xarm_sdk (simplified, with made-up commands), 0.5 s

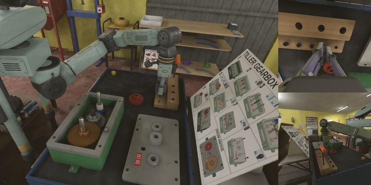R 725 -31 50, 0 0 -100, -15 -99 0, 7. Base. Camera 558 -651 480, 9 81 -58, 100 -7 6
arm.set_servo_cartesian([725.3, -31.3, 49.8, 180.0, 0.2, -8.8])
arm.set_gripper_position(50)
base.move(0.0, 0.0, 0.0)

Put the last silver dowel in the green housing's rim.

arm.set_servo_cartesian([665.5, -55.8, 106.6, 180.0, 0.2, -8.9])
base.move(0.0, 0.1, 0.0)
